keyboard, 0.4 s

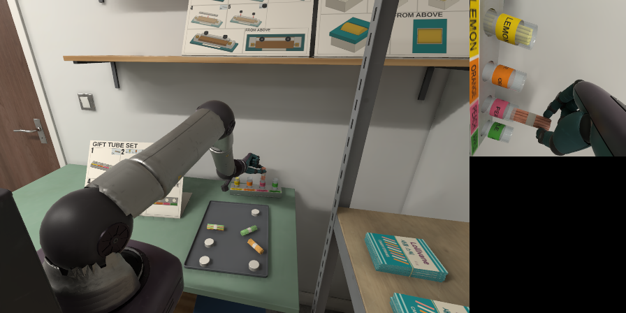R 130 487 970, 91 36 21, -19 -10 98, 6, tips 15 34 124, 15 66 125, 7 44 67, -10 42 60, -22 40 55. Base. Camera 612, 0 40 92, 100 -1 0

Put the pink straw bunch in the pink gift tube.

> f28 x6
